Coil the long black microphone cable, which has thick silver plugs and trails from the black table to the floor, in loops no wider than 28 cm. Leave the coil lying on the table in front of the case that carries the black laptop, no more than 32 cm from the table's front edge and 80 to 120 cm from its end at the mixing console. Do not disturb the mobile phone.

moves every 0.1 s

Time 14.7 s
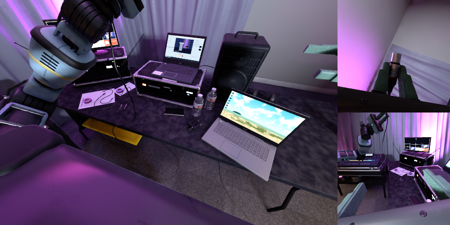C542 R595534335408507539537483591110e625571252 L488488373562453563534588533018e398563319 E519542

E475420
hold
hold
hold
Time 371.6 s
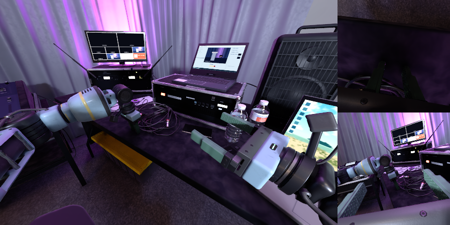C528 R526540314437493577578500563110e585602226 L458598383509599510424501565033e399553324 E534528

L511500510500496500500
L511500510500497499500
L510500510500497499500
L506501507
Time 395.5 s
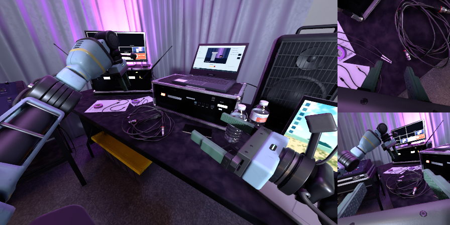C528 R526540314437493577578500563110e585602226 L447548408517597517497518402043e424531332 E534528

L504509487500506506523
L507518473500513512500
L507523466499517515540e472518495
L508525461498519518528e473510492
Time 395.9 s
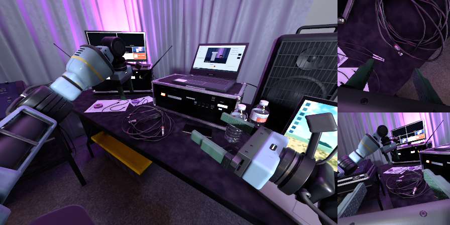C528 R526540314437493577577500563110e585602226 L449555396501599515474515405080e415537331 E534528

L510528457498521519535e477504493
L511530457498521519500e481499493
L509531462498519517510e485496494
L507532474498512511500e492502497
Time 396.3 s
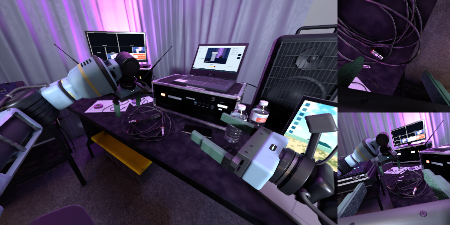C528 R526540314437493577578500563110e585602226 L454568380480597516445503416110e406538328 E534528

L505533485498506505500e494509498
L503533492499502502500e494510498
L502533495
L503533496
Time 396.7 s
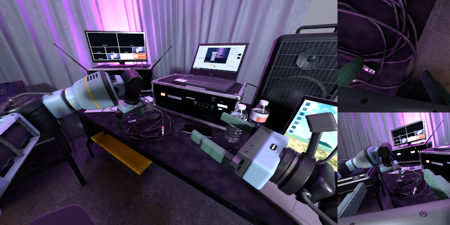C528 R526540314437493577578500563110e585602226 L455583376477596516443500418110e404542327 E534528

L503531497
L502528497
L501524498
L501520500
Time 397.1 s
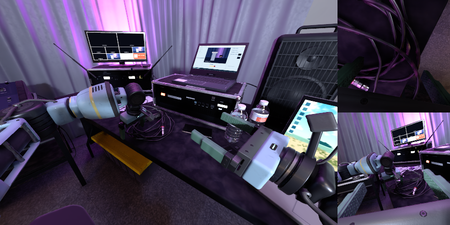C528 R526540314437493577578500563110e585602226 L456594375477596516443500418110e403546327 E534528

L500516500
L500508500
hold
L500500500
hold
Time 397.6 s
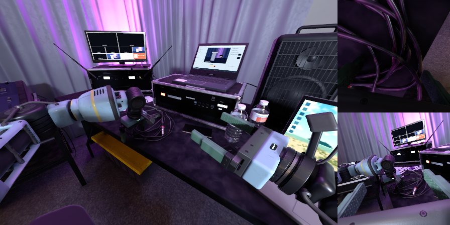C528 R526540314437493577578500563110e585602226 L455598375477596516443500418110e403548327 E534528

L500500501500500500482
L501500502
L503500503500500500469
L503500503
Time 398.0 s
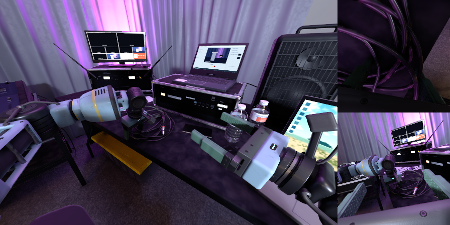C528 R526540314437493577578500563110e585602226 L456598376477596516443500418074e404548327 E534528

L503499504500500500477
L503500504
L503500504500500499490
L502500504500500500490
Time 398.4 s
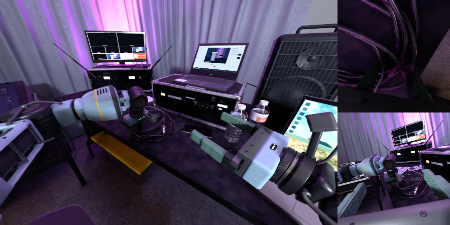C528 R526540314437493577578500563110e585602226 L457598378477596516443500418046e405548328 E534528

L502500504500500500490
L503500503500500500490
L503500503500500500490
L502500502500500500490
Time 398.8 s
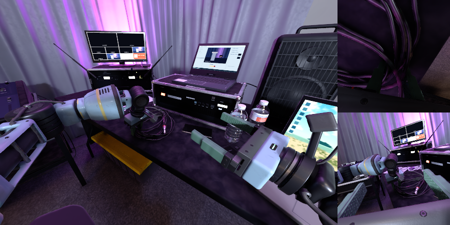C528 R526540314437493577578500563110e585602226 L458598379477596516443500418028e407548329 E534528

L500500501500500500490
L500500500500500500490
hold
hold
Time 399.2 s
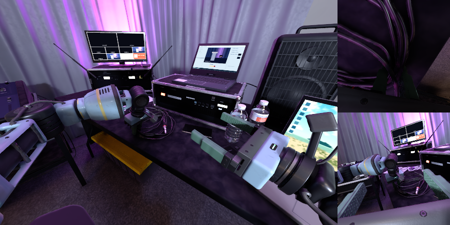C528 R526540314437493577578500563110e585602226 L458597379477596516443500418020e407548329 E534528

L500498500500500500510
L499493500500500500512
L499483500
L500474500e501488500
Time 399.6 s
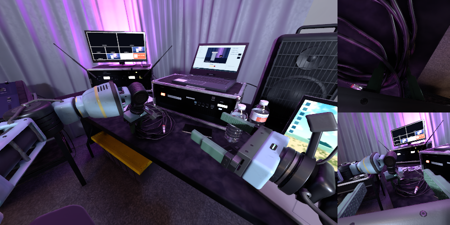C528 R526540314437493577578500563110e585602226 L458592379478596516443500418032e407547329 E534529

L500470500
L499470500500500501503
L499470501500501500500
L497468504500503499518
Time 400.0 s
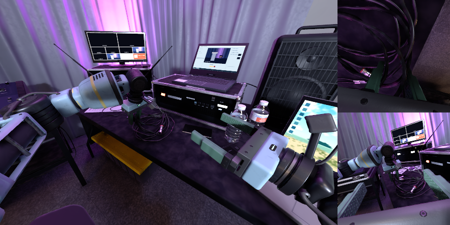C528 R526540314437493577578500563110e585602226 L458579380478596516442501419042e408542329 E534528

L491465511500509497500
L486462519500515495521
L482459524501519493500
L481459525501520492520
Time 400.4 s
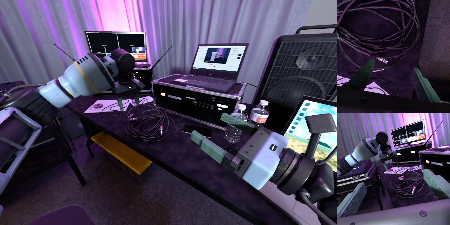C528 R526540314437493577578500563110e585602226 L452562388492598520425507435078e406538328 E534528

Re500500501 L481459524501520493500e499484497
L482459524501521493520
L482459524501521493500
L482463522501519494500
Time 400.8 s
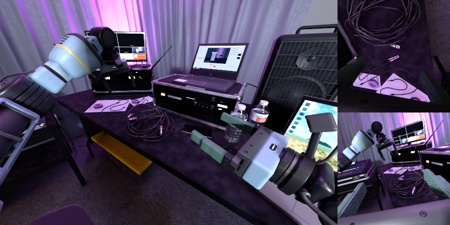C528 R526540314437493577578500563110e585602226 L443544399510597520410517461105e409530327 E534528

L489477514501512496500
L497492505
hold
hold
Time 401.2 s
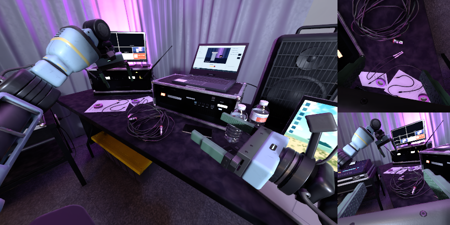C528 R526540314437493577578500563110e585602226 L442540401514597520408520467105e412526328 E534528

hold
hold
L508504495499486497493
L516508490498472494487
L519510488498468493500
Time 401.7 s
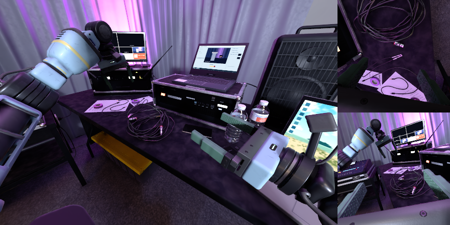C528 R526540314437493577578500563110e585602226 L445542399513597522417523449092e410529328 E534528

L519510488497468492493e491506498
L519510488497468492500
L519509488497467493493
L519510489497467493500
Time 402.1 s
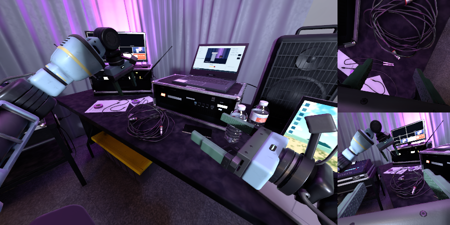C528 R526540314437493577578500563110e585602226 L454547394511596525454527415078e407532327 E534528

L519510489497467492493
L519510488497467492500
L519510488497467492494
L520512488498468492500e503502501
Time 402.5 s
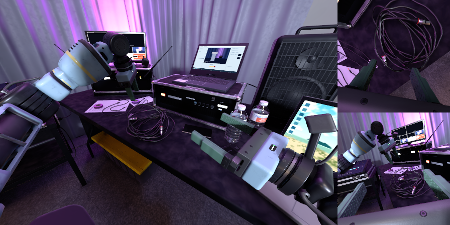C528 R526540314437493577578500563110e585602226 L462551389509596527504526404065e408535328 E534528

L520514489498468492494e503502502
L520516490498467492500e504505503
L522519491499467491494e506506503
L522522492500468491500
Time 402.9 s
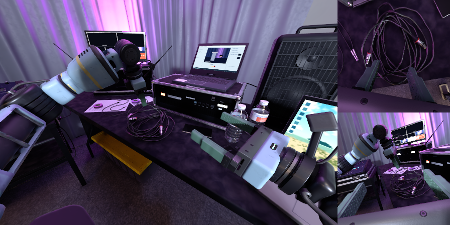C528 R526540314437493577578500563110e585602226 L471558384506595529553522418053e410536329 E534528

L522523492500468491494
L523522492500468491500
L523522492500467491494
L522522491500467491500
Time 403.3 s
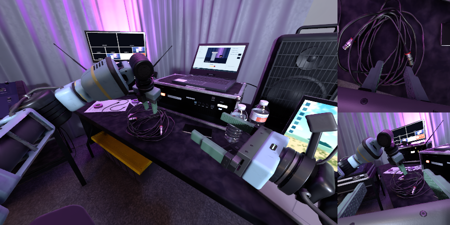C528 R526540314437493577578500563110e585602226 L481568381503595533588514454041e415540331 E534528

L522522491500468491495e515506505
L522522492500468491500e514506504
L520520492500470491500e515507504
L513512495500481494500
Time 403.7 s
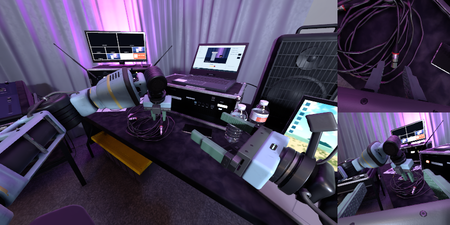C528 R526540314437493577578500563110e585602226 L490577377499594534600502500036e421543333 E534528

L504504498
hold
hold
L499511505500500500497
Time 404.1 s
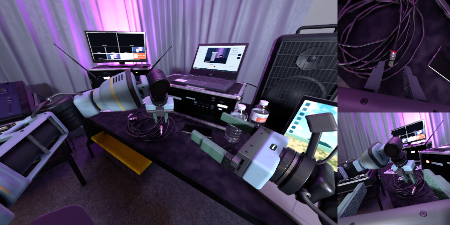C528 R526540314437493577578500563110e585602226 L491578377498594534600500506036e422544333 E534528

L498522509500500500496
L498527511
L498525510
L499521508
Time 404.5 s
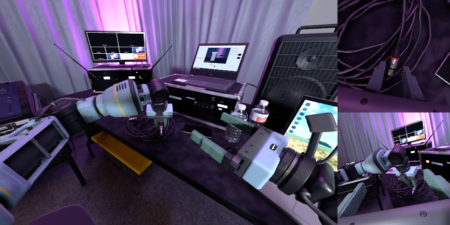C528 R526540314437493577578500563110e585602226 L491589381498594534600500506032e422548333 E534528

L499517507
L500514505
L500511504
L500507502
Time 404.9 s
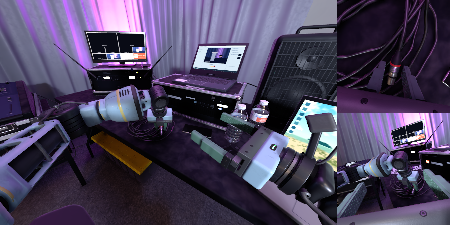C528 R526540314437493577578500563110e585602226 L490595383498594534600500505032e422551333 E534528

L500502501
hold
L500500500500500500494
L500500500
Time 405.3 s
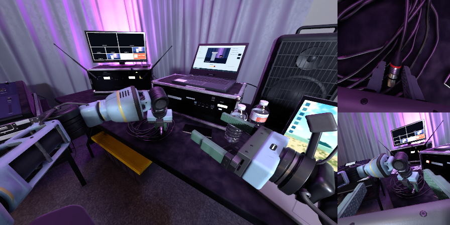C528 R526540314437493577578500563110e585602226 L490596383498594534600500505027e422552333 E534528

L500500500500500500494
hold
L500500500500500500494
hold
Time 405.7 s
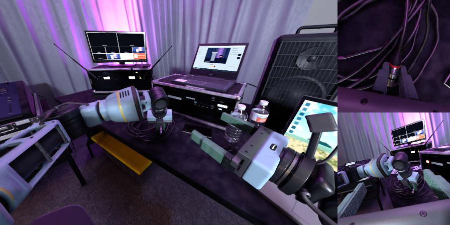C528 R526540314437493577578500563110e585602226 L490596383498594534600500505018e422552333 E534528

L500500500500500500494
hold
L500500500500500500494
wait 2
L499490500500504498500
L498481499500508496500e486490497
L496479499500511495500e483491496
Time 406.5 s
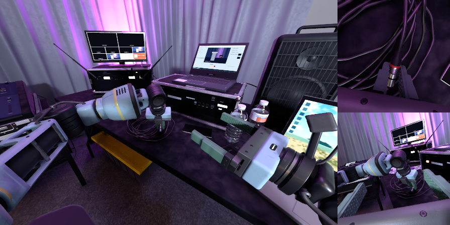C528 R526540314437493577578500563110e585602226 L490592383503594534600497500018e419549333 E534528

L494484499500514495500
L491490501500519496500
L489495502500523496500
L488497503501525496500
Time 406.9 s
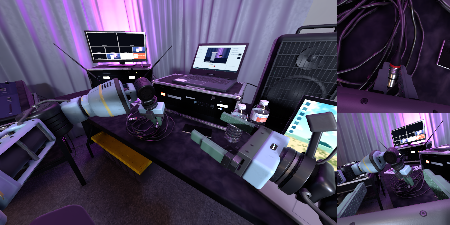C528 R526540314437493577578500563110e585602226 L486587383519594530595490472018e410549330 E534528

L487498503501525497500
L487498502501525497500
L488497502502526497500
L488499504502526497500e490499495
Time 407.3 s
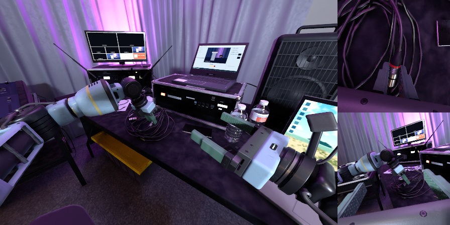C528 R526540314437493577578500563110e585602226 L481586384534592521577486438018e403550327 E534528

L489501505503525496500e492499496
L490503506504525496500
L490504506504525496500
L490504507504525496500
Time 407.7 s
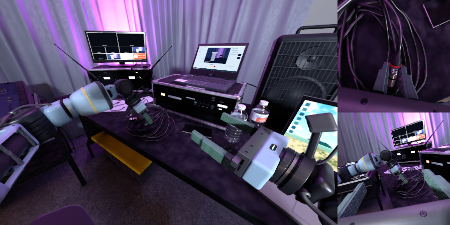C528 R526540314437493577578500563110e585602226 L476587387546588509547485413018e401551326 E534528

L490504507505526496500
L491504506505526496500
L491504506504523497500
L494503504503514498500
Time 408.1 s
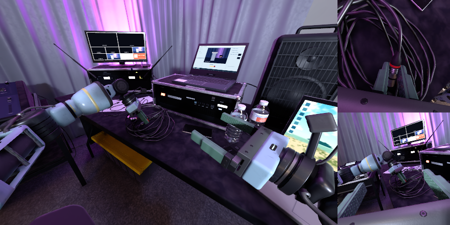C528 R526540314437493577578500563110e585602226 L472588390552585495511488401018e404553327 E534528

hold
hold
L500499500500501500500
L500500500
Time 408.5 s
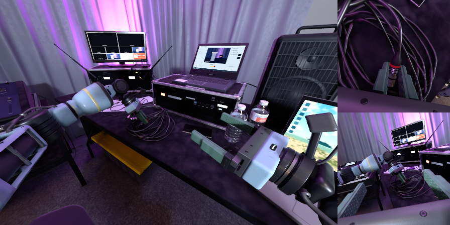C528 R526540314437493577578500563110e585602226 L471589390553585494506489401018e405553327 E534528

hold
L500501499500500501500
L499505500501501507500
L498510502502501514500
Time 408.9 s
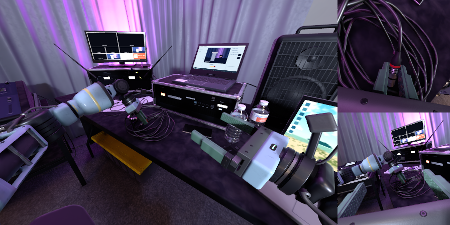C528 R526540314437493577578500563110e585602226 L471590390549587494506490401018e406553328 E534528

L498513502502502517500
L498513502502502517500
L497513501501501517500e516494506
L497511501501501515500
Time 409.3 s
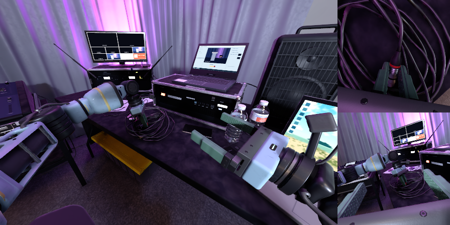C528 R526540314437493577578500563110e585602226 L470595391525597495506493400018e413551331 E534528

L498506501501501510500
hold
hold
L500500500500500500513
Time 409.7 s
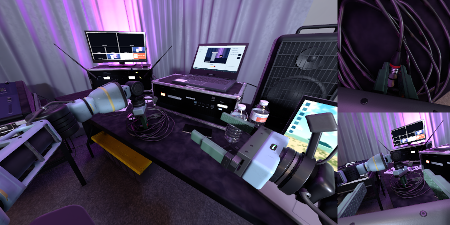C528 R526540314437493577578500563110e585602226 L469597391517599496505495400018e416550332 E534528

hold
hold
hold
L500499500
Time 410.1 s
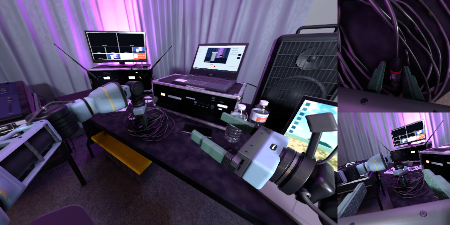C528 R526540314437493577578500563110e585602226 L469597391516599496505495400031e416550332 E534528

L499494500
L498489500
L497483501
L496478501
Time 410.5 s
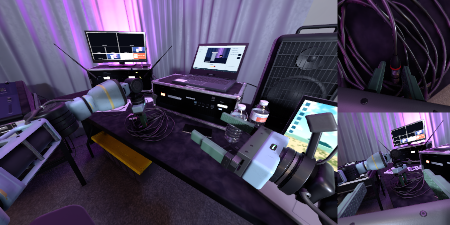C528 R526540314437493577578500563110e585602226 L469592391517599496505495400031e416549332 E534528

L495470502
L493463502500501500504
L492461502501502500500
L491463502502504501512
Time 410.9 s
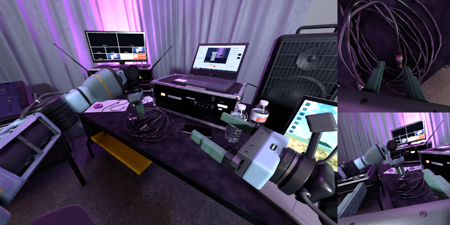C528 R526540314437493577578500563110e585602226 L466577392517598496504495400035e416543332 E534528

L488469504504512502500e501482499
L484474506507520503511
L481476507508523503500
L482476507508524503512
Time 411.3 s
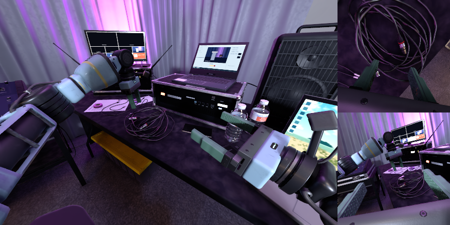C528 R526539313437493577578500563110e585601227 L459564394514599501478504403058e416536331 E534529

L482476507509525503500
L483476507509525503512
L483476507509524503500
L483477506509524503512
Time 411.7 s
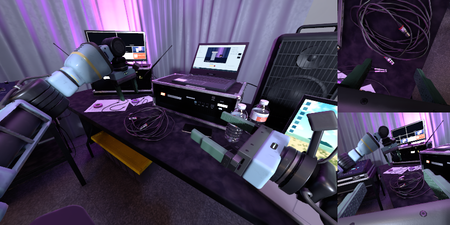C528 R526539313437493577578500563110e585601227 L452553397512599509443514419081e414532330 E534528

L483476506509525503500
L483476507509525503511
L483476507509524503500
L484478506508522503500
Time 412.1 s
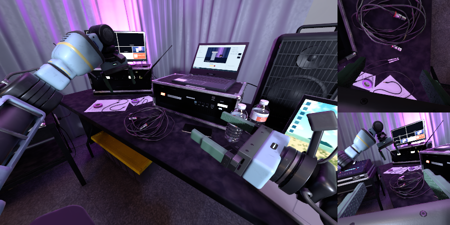C528 R526539313437493577578500563110e585601227 L444543400513598518417521448104e412528328 E534528

L490486504505514502500
hold
hold
hold
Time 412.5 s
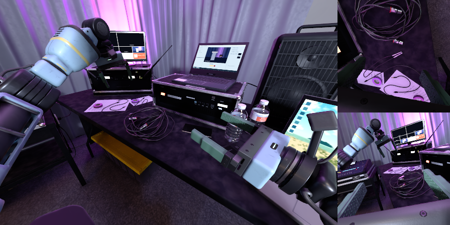C528 R526539313437493577578500563110e585601227 L442539401514597520411521460104e412526328 E534528

L512504505499486496484e504498501
L524507509498471491469
L529507511497466489500
L528507511497467488474
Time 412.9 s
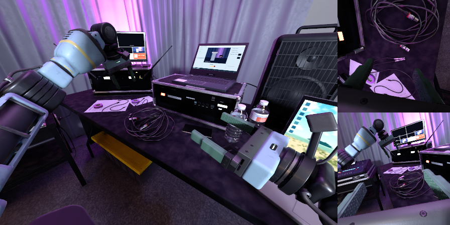C528 R526540314437493577578500563110e585602226 L450542404516596523433528432073e416527329 E534528

L528507511497467488500
L528507511497466489482
L528507511498466489500
L527509512498466489486
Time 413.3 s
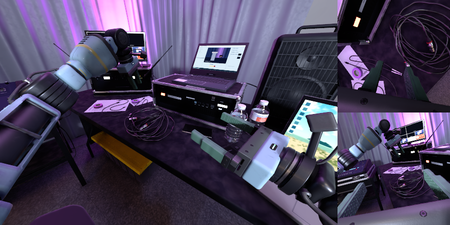C528 R526540314437493577578500563110e585602226 L462545409519594529480532407041e423529332 E534528

L529513513497467488500e517504503
L533518515497468486490e519505504
L536524518498469485500
L538529519498469485491
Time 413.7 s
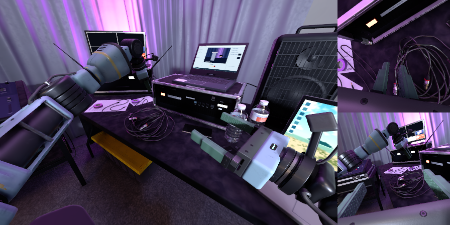C528 R526540314437493577578500563110e585602226 L476553416521591535533527410019e432532334 E534528

L539532520497469484500
L539532520498470484491
L537531520498471485500
L535530518498473486500
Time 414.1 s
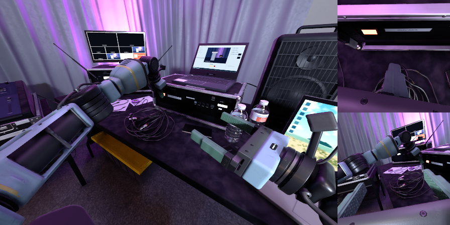C528 R526539314437493577578500563110e585602226 L493567425523587543575512434000e448537334 E534528

L524530513499482491500
L511530508500492496500
L504530506
L503529504
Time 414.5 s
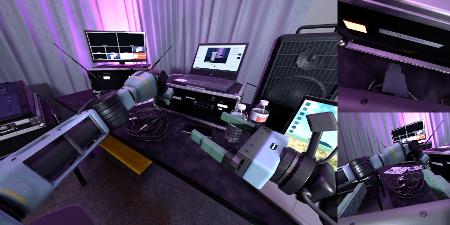C528 R526539314437493577578500563110e585602226 L500580429523586546585504448000e459542333 E534528

L502526502500500500500
L500521501
L500518501
L500517500
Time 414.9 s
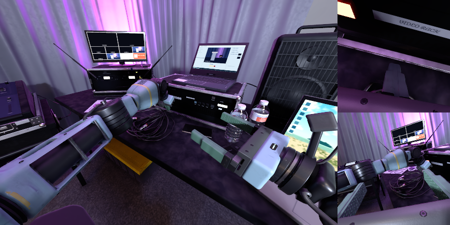C528 R526539314437493577578500563110e585602226 L501590430523586546585504448000e460547333 E534528

L498510497
L494503494e468506505
L493500492e468505504
L494500491e473505502
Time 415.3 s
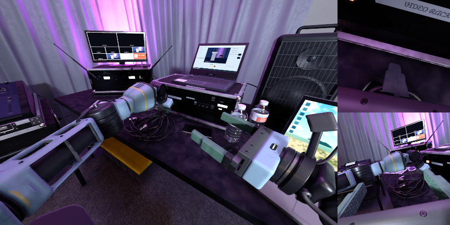C528 R526540314437493577578500563110e585602226 L499593427523586546585505448000e450550335 E534528

L494500491
L492499491
L492500491
L494500492
